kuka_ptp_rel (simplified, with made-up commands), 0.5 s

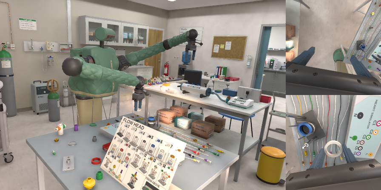R joints 97 40 -107 122 -92 77 -112, 631 -91 171, 0 0 -100, 22 -97 0, 52. L joints 135 58 -118 96 114 -99 35, 743 433 547, 0 0 -100, 0 -100 0, 110. Torso joints 755. Base. Camera 1641 -1220 642, -63 74 -23, 75 66 5

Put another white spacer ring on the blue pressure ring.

R: PTP_REL {A1 -1.03, A2 -11.91, A3 2.38, A4 -9.87, A5 2.56, A6 0.52, A7 -6.30}
R: GRIP(45.4)
L: PTP_REL {A1 0.08, A2 -0.09, A3 0.03, A4 0.21, A5 0.03, A6 0.00, A7 0.27}
